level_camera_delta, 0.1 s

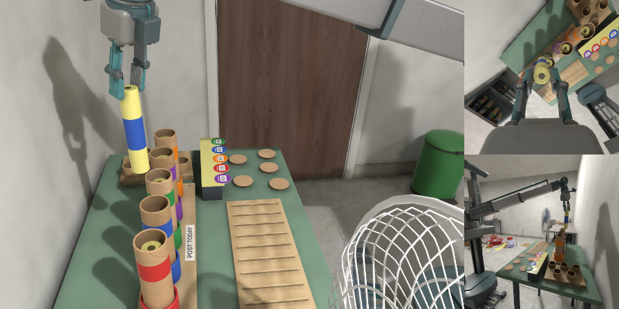R -172 216 584, -21 97 14, 57 0 82, 32. Base. Camera 599, 0 51 86, 100 0 0

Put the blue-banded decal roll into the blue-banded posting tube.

R528500445500500500499 B500500500
